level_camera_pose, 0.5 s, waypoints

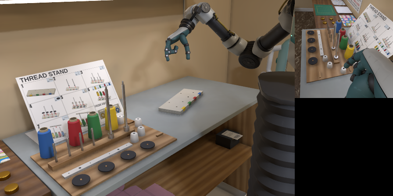R 119 225 1120, 8 89 -45, -99 0 -17, 49, tips 15 3 124, 15 91 125, 6 44 74, -10 40 66, -21 39 60. Base. Camera 523, -2 34 94, 100 5 0
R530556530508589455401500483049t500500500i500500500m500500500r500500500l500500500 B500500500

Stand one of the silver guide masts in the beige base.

R491562518508598484411500455019t500522500i500479500
